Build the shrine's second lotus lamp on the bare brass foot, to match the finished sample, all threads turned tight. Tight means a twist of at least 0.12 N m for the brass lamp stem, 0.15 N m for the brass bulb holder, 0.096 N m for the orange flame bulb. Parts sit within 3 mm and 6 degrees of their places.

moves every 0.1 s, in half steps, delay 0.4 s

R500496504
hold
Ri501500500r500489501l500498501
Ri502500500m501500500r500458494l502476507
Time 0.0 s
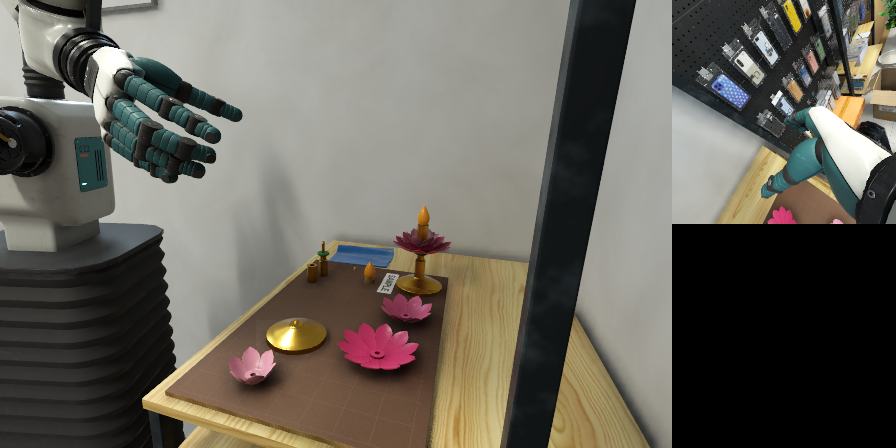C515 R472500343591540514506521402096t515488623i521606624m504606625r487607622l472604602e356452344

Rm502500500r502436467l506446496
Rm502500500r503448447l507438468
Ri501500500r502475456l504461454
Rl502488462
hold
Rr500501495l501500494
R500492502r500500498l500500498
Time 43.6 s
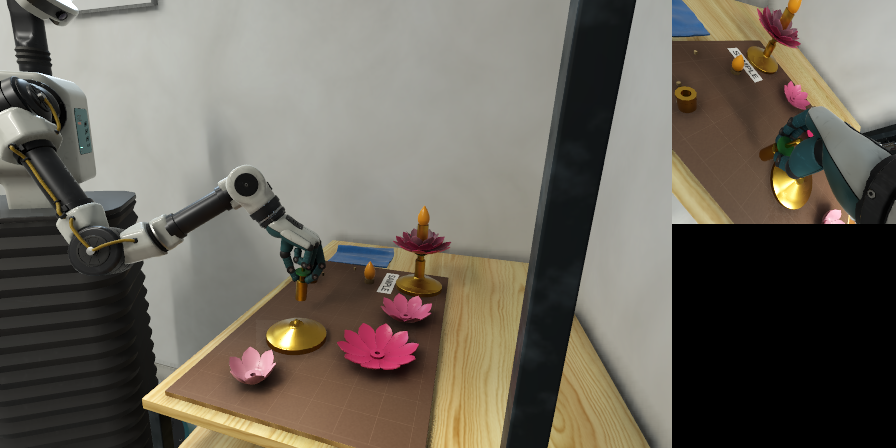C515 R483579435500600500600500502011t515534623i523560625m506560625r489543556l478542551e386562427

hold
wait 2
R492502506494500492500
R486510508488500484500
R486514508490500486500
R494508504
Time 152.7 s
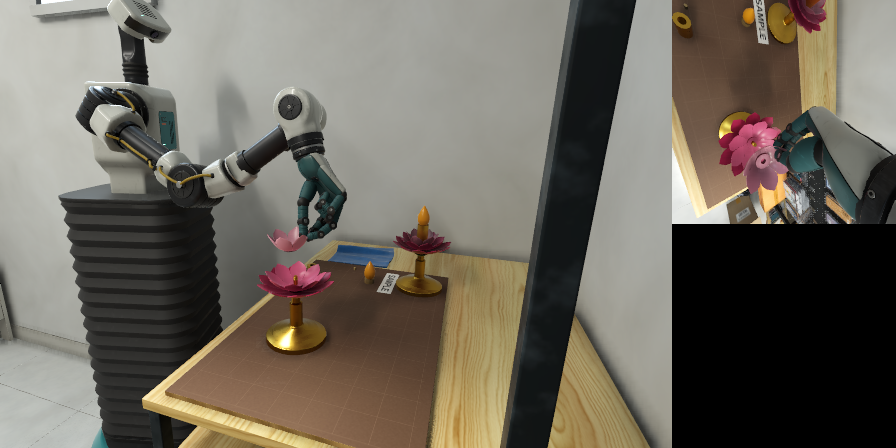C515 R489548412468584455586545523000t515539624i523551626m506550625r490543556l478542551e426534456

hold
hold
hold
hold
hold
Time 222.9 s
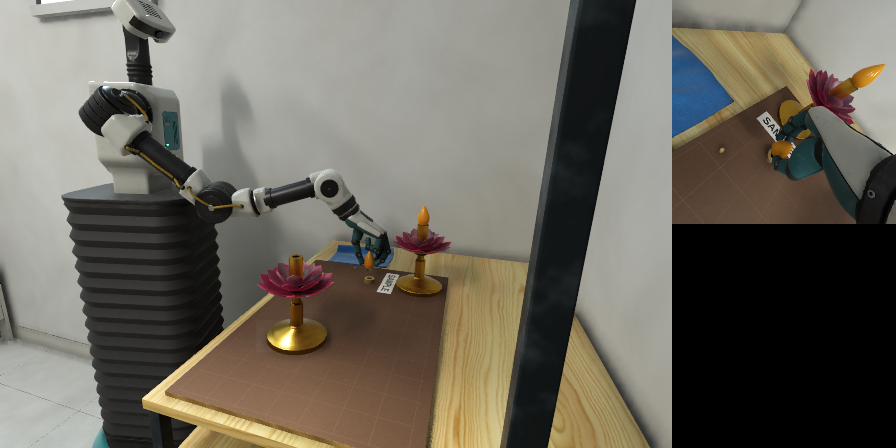C515 R523583480500600500600500501022t515528624i524565626m506566625r491541558l479540552e423549493

R490482488r500501499l500501499
R479466470
R467454451
R461448437502498500500
R454442425
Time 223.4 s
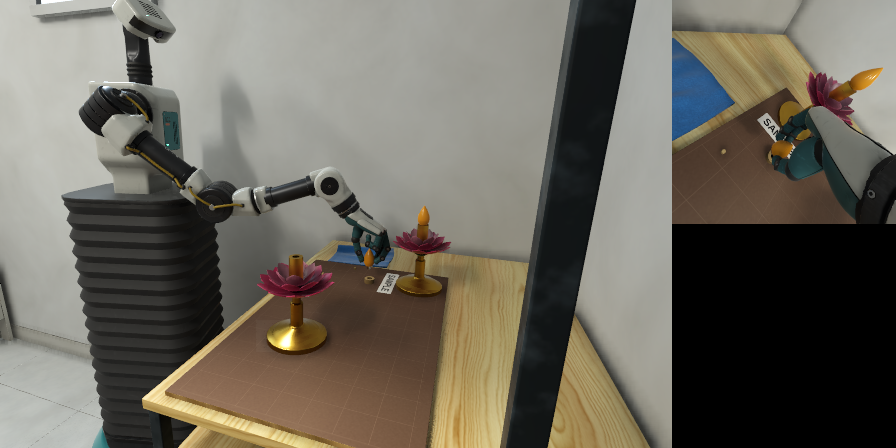C515 R523583480500600500600500501022t515528624i524565625m506566625r490542557l479541551e423550493

R450440419
R446440417
R446438415
R446440417
R446440415
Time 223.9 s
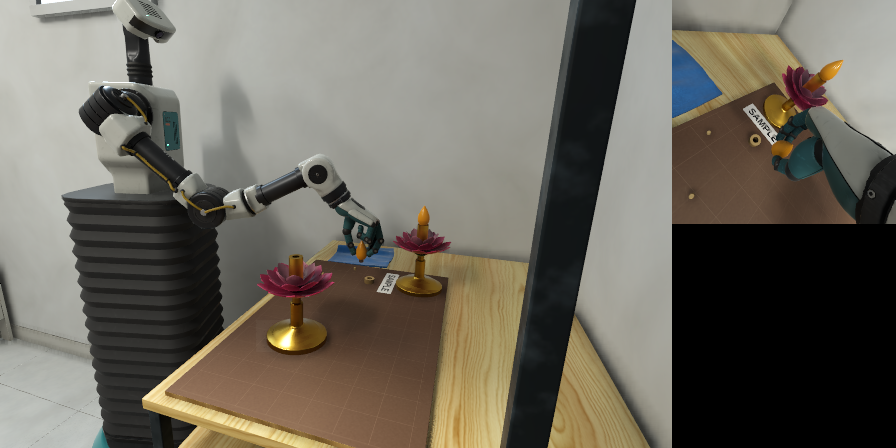C515 R514571463500600500600500501022t515528624i524565625m506566625r490542556l478542551e419553481

R446442415
R446442413
R446446413
R446448413
R446450413
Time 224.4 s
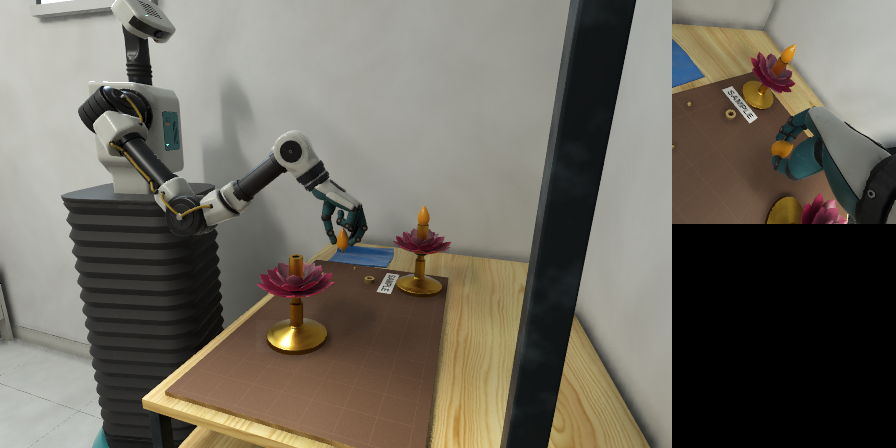C515 R501557442500600500600500501022t515528624i524565625m506566625r490542556l478542551e414552460

R446456415
R450466423
R459478435
R471500457
R484516478m499494498r500501500
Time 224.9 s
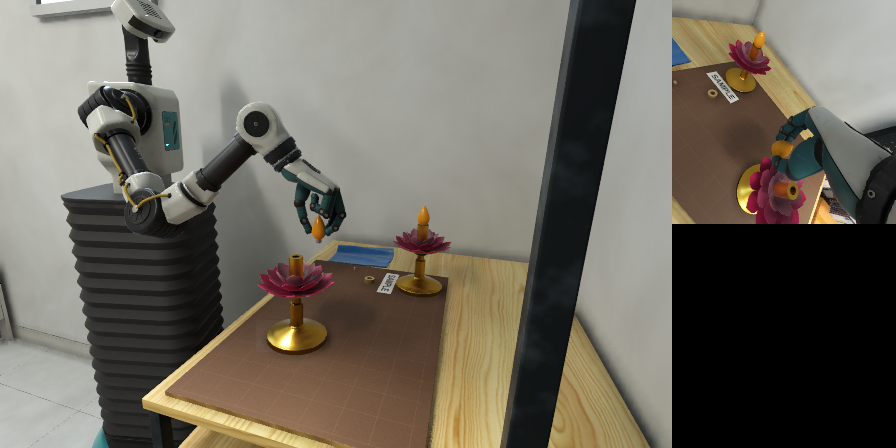C515 R490547422500600500600500502022t515528624i524565625m506566625r490542556l478542551e402543436

R494516496
hold
R500498502
hold
hold
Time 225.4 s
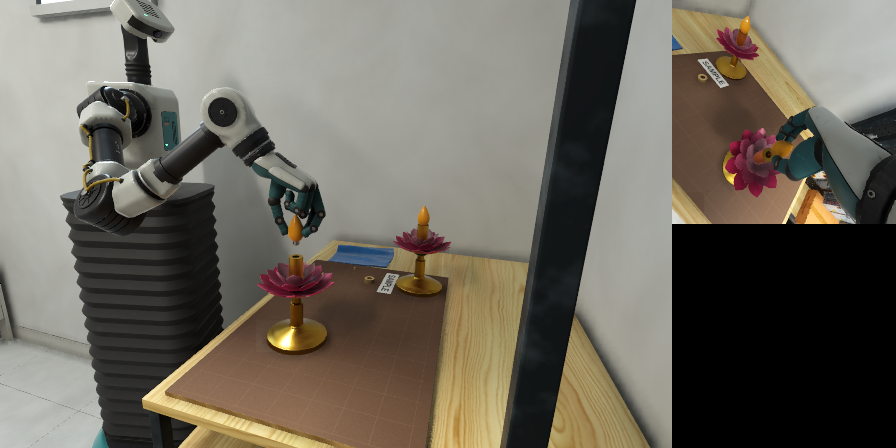C515 R483546410500600500600500502022t515528624i524565625m506566625r490543556l478542551e392538426

R498508502
R498518502
R498520502
R498510502
R498504502
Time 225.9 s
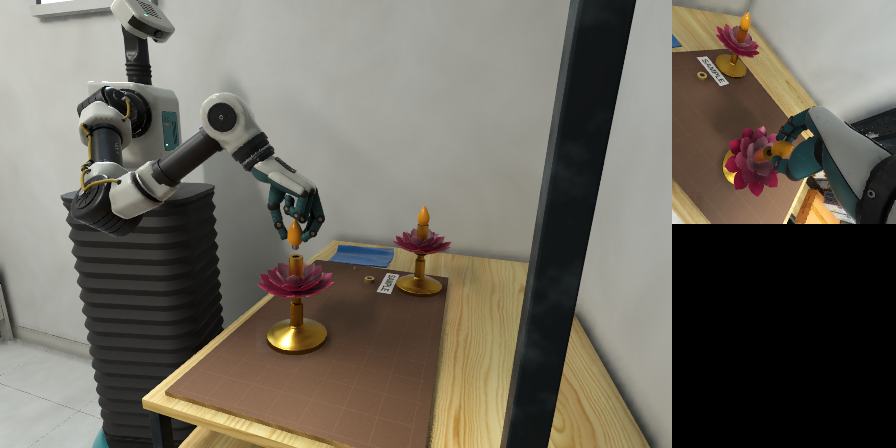C515 R483547410500600500600500501022t515528624i524565625m506565625r490543556l478542551e392539426

R498504504
hold
hold
hold
R498498502500538500500
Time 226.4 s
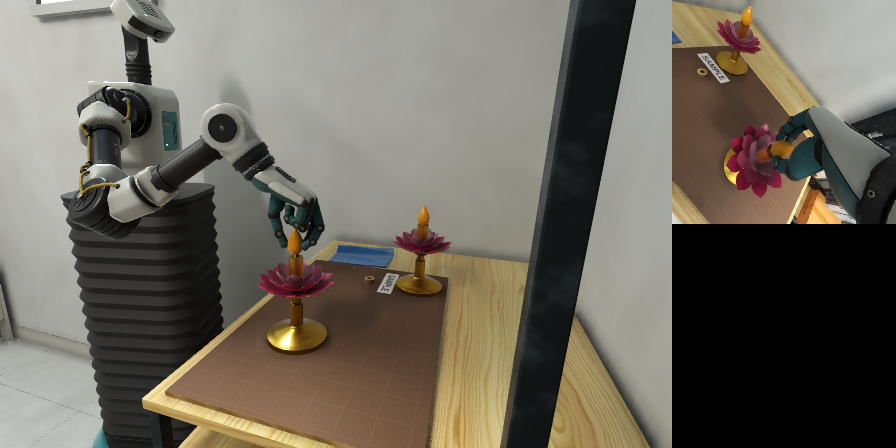C515 R483551410500600500600500502022t515528624i524565625m506565625r490543556l478542551e391540426

R498500502500574500500
R498500502498596500500
R498498502498600500500
R500498502500602500500
R498500502500602500500
R498500502498598502500
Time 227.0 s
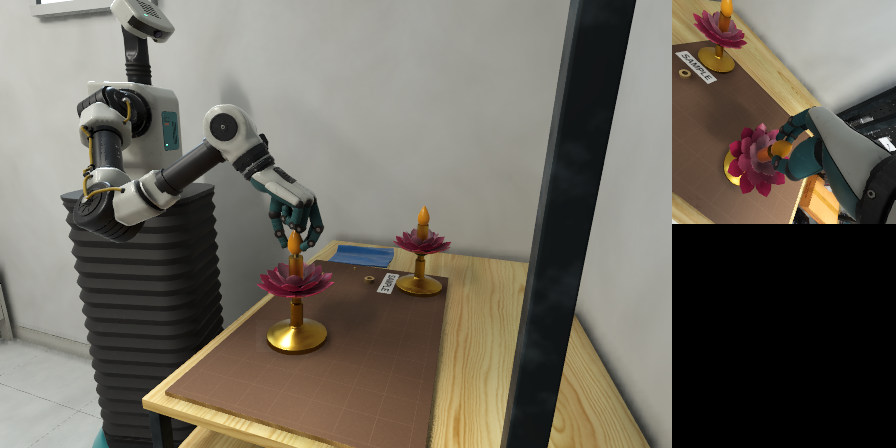C515 R483551410500600501596500472022t515528624i524565625m506565625r490543556l478542551e394546433

R498498502498600502500
R498498502498600502500
R498498502498594502500
R498494504498564502500
R498492502
